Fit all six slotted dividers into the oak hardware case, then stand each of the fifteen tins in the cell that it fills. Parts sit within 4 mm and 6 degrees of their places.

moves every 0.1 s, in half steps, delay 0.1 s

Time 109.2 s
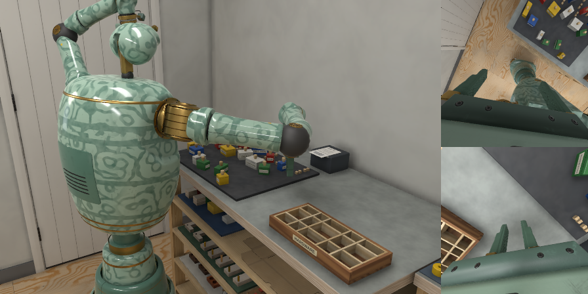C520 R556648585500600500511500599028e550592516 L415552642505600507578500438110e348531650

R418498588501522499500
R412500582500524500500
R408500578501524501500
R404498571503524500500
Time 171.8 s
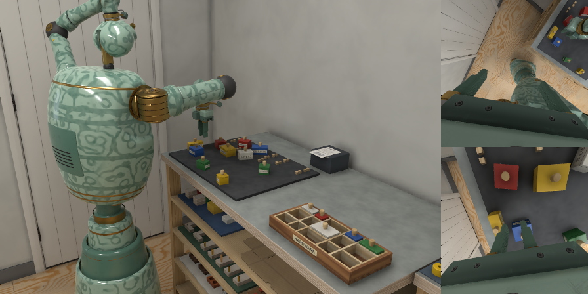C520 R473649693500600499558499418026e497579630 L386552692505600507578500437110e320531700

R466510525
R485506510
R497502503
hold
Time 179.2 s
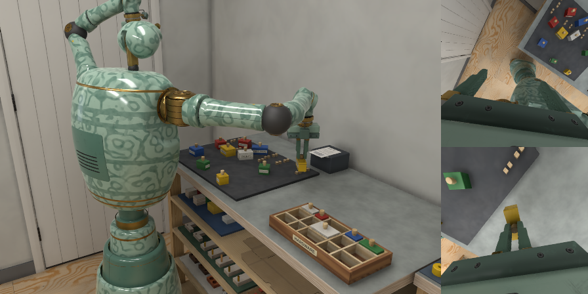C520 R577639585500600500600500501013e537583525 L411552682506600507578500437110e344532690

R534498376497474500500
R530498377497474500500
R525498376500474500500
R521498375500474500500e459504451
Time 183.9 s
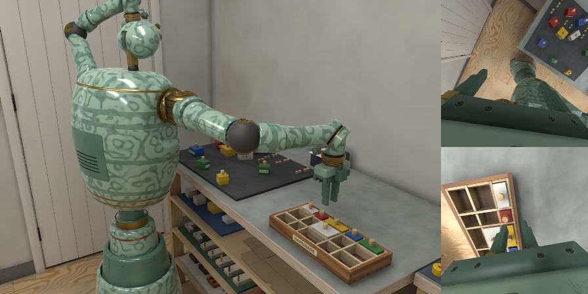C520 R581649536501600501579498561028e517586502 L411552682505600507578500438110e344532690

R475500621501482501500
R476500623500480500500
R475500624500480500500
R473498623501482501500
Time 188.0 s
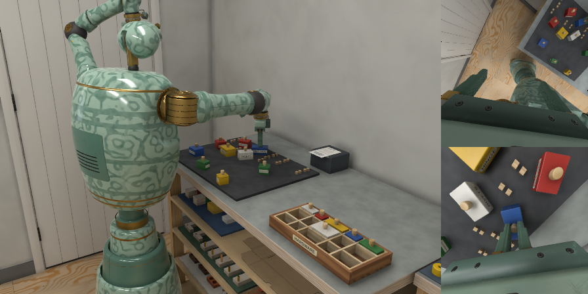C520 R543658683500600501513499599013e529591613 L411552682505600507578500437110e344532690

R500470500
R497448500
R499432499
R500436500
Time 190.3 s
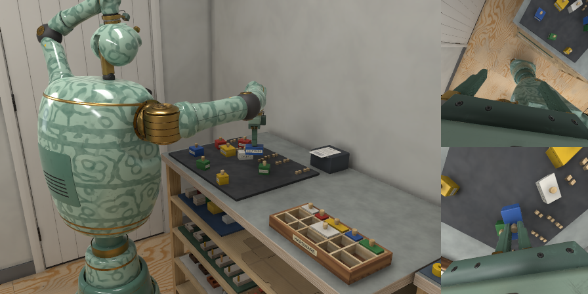C520 R532641635500600501513499599013e519582563 L399552634505600508578500438110e332532641

B489495500
hold
hold
hold
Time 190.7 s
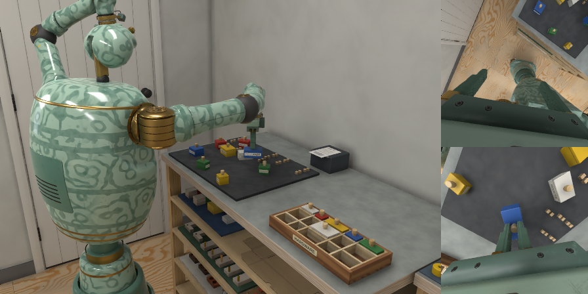C520 R531641631500600501513499599013e518582560 L398553631505600507578500438110e331532638

hold
hold
hold
R508490477500504500500
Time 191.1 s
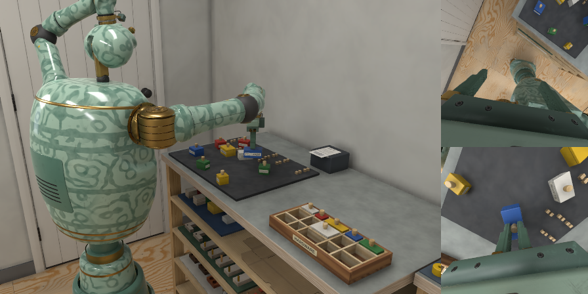C520 R531641631500600501513499599013e518582560 L398552630505600507578500438110e331532638

R519482447500510500500
R532484418500516500500
R539492397499520501500
R541496385499524501500
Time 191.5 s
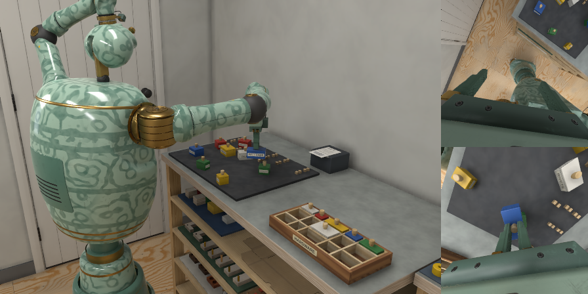C520 R536639618501600501522499598013e528580543 L398552630506600507578500438110e332532638

R540498381499524501500
R538498380499524501500
R537498381499524501500e516492386
R534498381499524501500e507492389
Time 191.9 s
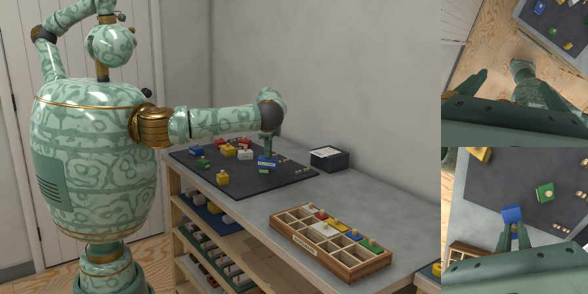C520 R544639593500600501539499592013e535579518 L398552630505600507578500438110e331531638

R532498380499524501500
R532500377497524500500
R531498379497522500500
R528498379499522501500
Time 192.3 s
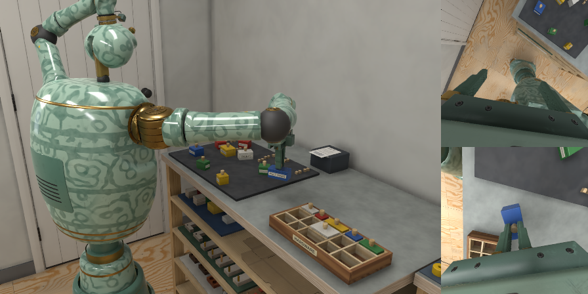C520 R552639567500600501555499584013e533580494 L398552630505600507578500438110e332532638

R527498377499524501500
R525498376500524500500
R525498376499524499500
R525498376497524500500
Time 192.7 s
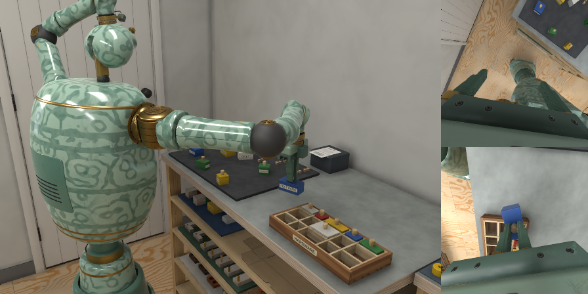C520 R557639540500600501569499573013e525582473 L398552630505600507578500438110e332532638

R522500376499524501500
R520500376499524501500
R517504379497522500500
R513516395499520499500e456516453 Le501500501
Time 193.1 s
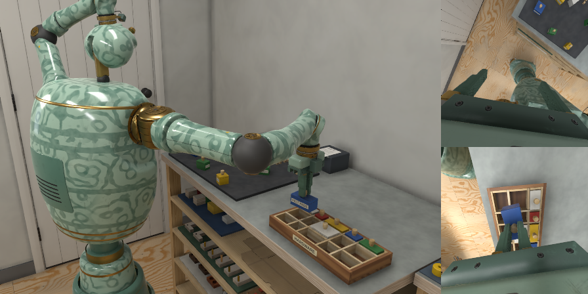C520 R562639513500600500581500559013e514584458 L398552630505600507578500438110e332532638

R510528419499516499500e466516469
R507534454e483508486
R502536486e494504497
R500522500
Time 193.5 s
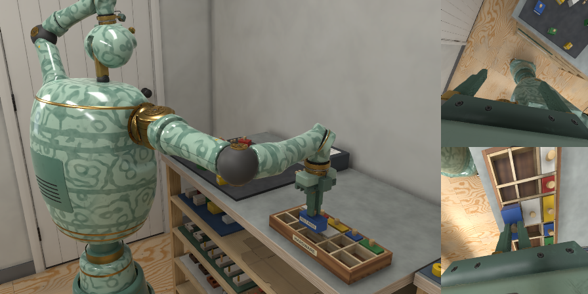C520 R564646499500600500586500551013e509587454 L398552630505600507578500438110e332532639

hold
hold
hold
hold
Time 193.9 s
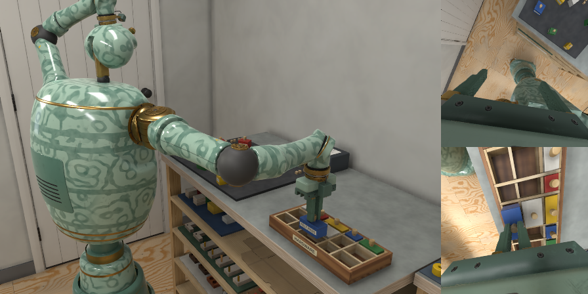C520 R564648499500600500586500552013e509587454 L398552630505600507578500438110e332532638

R499500499501502501500
R497504497503502500500
R497508497503502500500
R497510497503502500500
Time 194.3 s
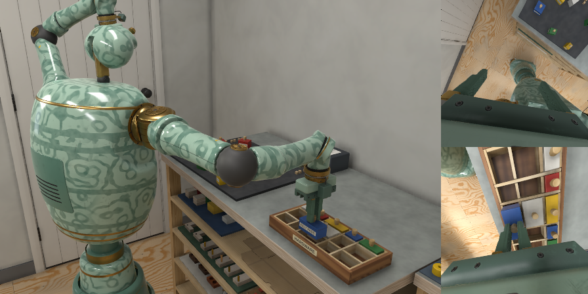C520 R564649499500600501586499550013e509587453 L398552630505600507578500438110e332532638

R497510497503502500500
R499510499
R500510500
R500510500
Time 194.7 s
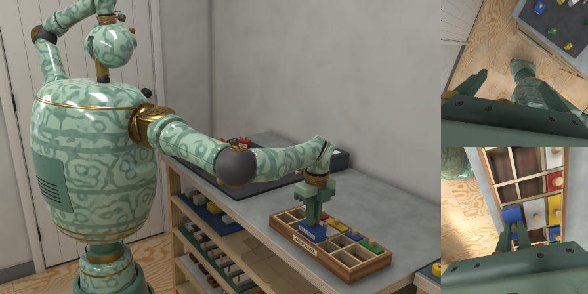C520 R564652499500600502587499550013e508587453 L398552630505600507578500438110e332532638

R499510499
R499508499
R500508500
R500510500
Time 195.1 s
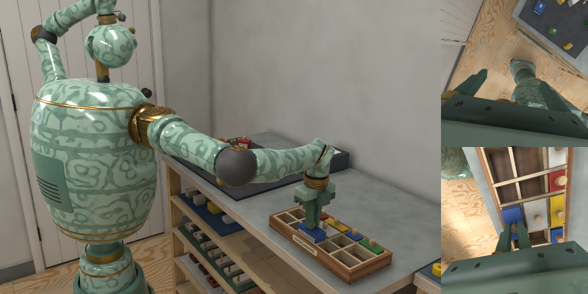C520 R564654499500600502587499550013e508587453 L398552630505600507578500438110e332532638

R500510500
R500510500
R499510499
R499508499
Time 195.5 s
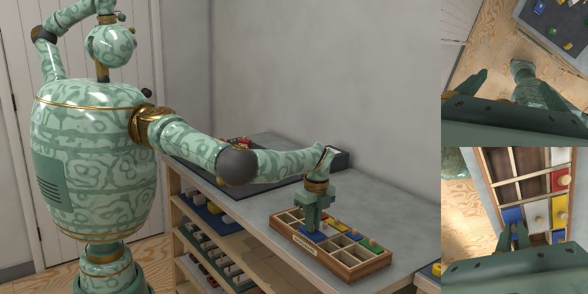C520 R564656498500600502587499550013e509587454 L398552630505600507578500438110e332532638

R500508500
R500508500
R500506500
R499502501500500500512
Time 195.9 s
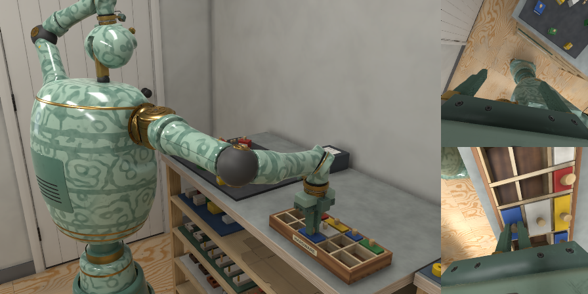C520 R564658499500600502587499550013e509587454 L398552630505600507578500438110e332532638

hold
hold
hold
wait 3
R500472503500500500503
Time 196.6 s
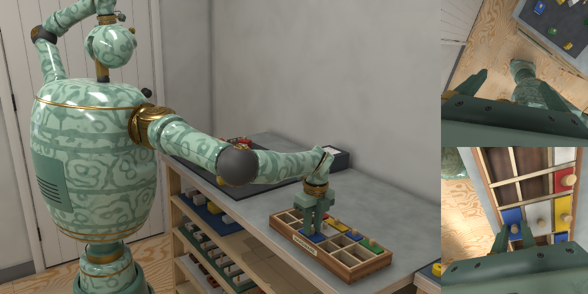C520 R564658499500600502587499550025e509587454 L398552630505600507578500438110e332532638

R499446516
R494452557500502500500
R488470601
R482488620500502500500
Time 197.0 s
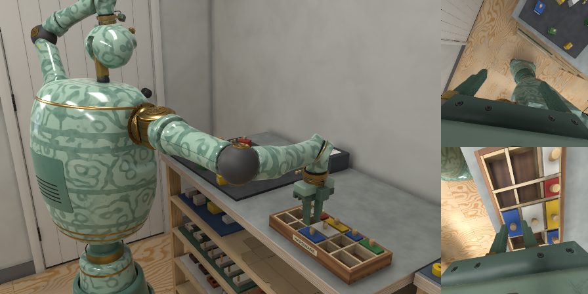C520 R562649510500600502587499549028e513585458 L398552630505600508578500438110e332532638

R475496627500504500500
R466498624500504500500
R459498620e548488572
R453500618500502500500e545482578
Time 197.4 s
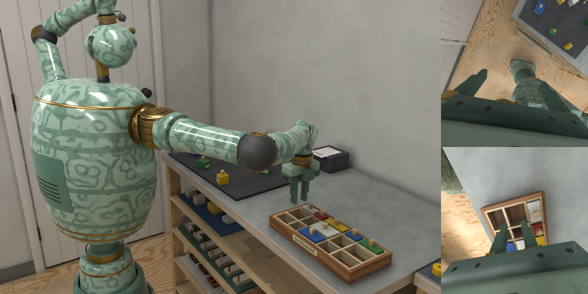C520 R557649534500600501588499547028e525583473 L398552630505600508578500438110e332532639

R448500615501504499500
R440498614501504499500
R433498610
R427498605500502500500
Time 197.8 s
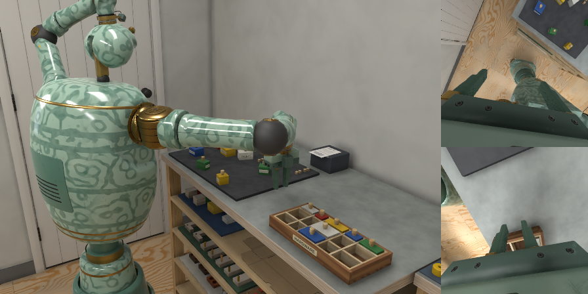C520 R543649563501600501590499544028e532580493 L398552630505600507578500438110e332532639

R423500600501504501500
R419500596501504501500e509484596
R411498592
R405498587500502500500
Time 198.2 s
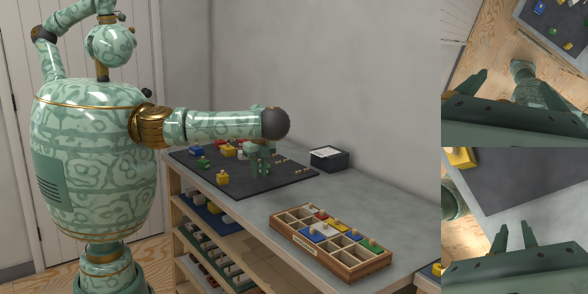C520 R527649582500600500591500542028e535577515 L398552630505600507578500438110e332532638

R404500580500504500500
R409500568
R419502555501502501500
R436508539
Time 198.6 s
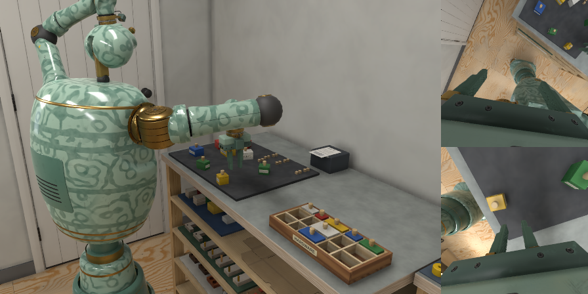C520 R505649599501600499592500540028e531576536 L398552630505600507578500438110e332532638

R460510523
R482506511
R494502503
hold
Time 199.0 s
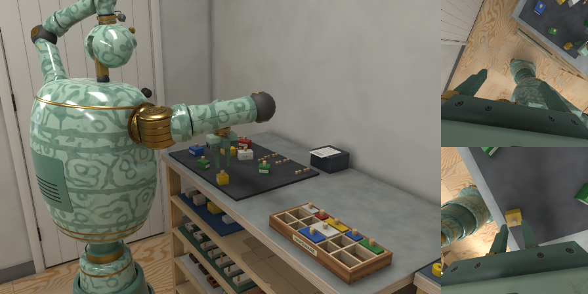C520 R499651603500600499592500540028e529576541 L398552630505600507578500438110e332532639

hold
R500508497501502501500
R500518497503504500500
R500526497
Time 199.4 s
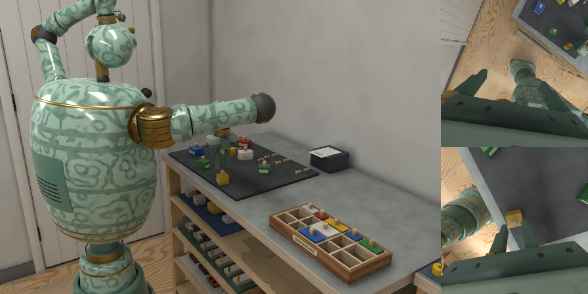C520 R499653603500600501592500538028e529578540 L398552630505600507578500438110e332532639

R500530497
R499524499
R500512500
hold
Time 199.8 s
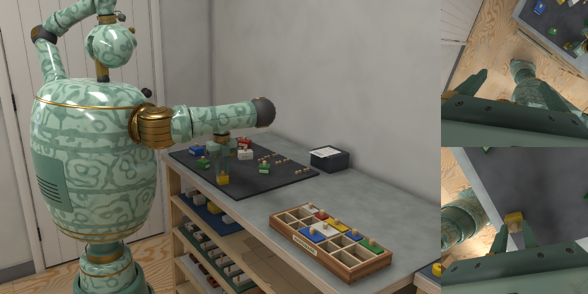C520 R499658602500600501592500538028e529581541 L398552630505600507578500438110e332532639

hold
R499498499500500500471
hold
hold
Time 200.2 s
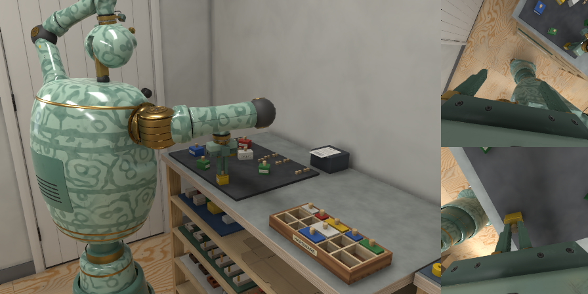C520 R499658602500600501592500538013e529581541 L398552630505600507578500438110e332532639

hold
R500498500
R500486500
R500470500
R501450499
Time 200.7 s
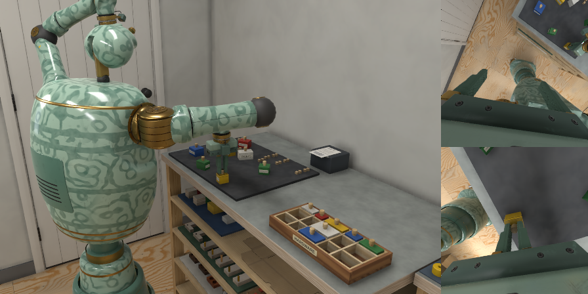C520 R499655602500600501592499538013e529579541 L398552630505600507578500438110e332532639

R499432499
R499436499
R500454500
R500476500
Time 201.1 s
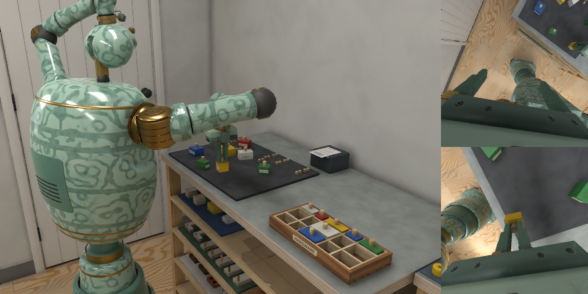C520 R499642602500600501592499538013e529572539 L398552630505600507578500438110e332532639

hold
R500498500
hold
R503496497
R521490487
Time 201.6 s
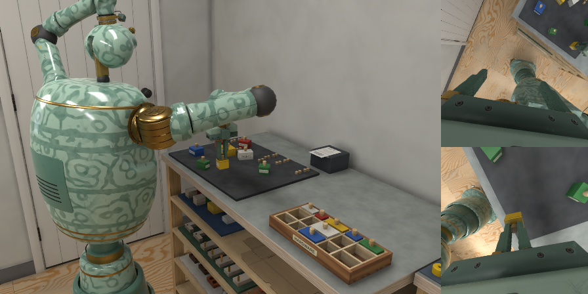C520 R500641602500600501592500538013e529571539 L398552630505600507578500438110e332532639

R546484471
R572486452499498501500
R588492435497496500500
R593496423499496499500
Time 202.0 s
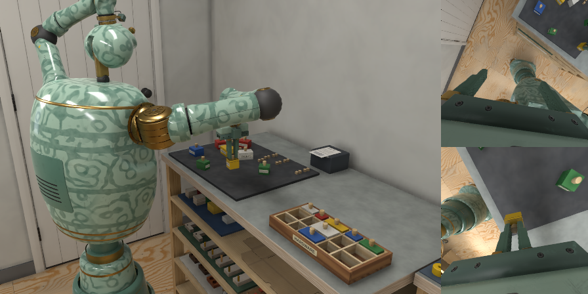C520 R514639593500600500592500540013e533572524 L398552630506600507578500438110e332532639

R593498415499494499500
R587500409
R581500404499496499500e495512400
R574500400499496499500e488510404
